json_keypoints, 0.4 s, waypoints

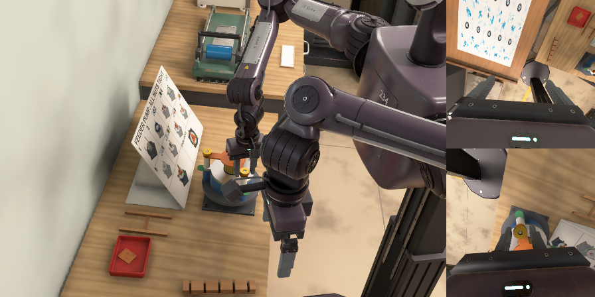R 351 -247 182, -1 0 -100, 99 13 -1, 38. L 415 298 541, 0 0 -100, 0 -100 0, 110. Base. Camera 611 836 1245, -13 -74 -66, -99 14 4
{"right": {"points": [351.9, -246.7, 301.8, 322.5, -250.5, 182.0, 379.7, -243.2, 181.6]}, "left": {"points": [415.2, 298.0, 661.2, 415.0, 233.0, 541.2, 415.0, 363.0, 541.2]}, "base": [0.0, 0.0, 0.000]}

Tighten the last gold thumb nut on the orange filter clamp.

{"right": {"points": [351.9, -247.0, 301.6, 323.7, -255.8, 181.7, 378.7, -238.5, 181.4]}, "left": {"points": [415.3, 298.0, 661.1, 415.1, 233.0, 541.1, 415.1, 363.0, 541.1]}}
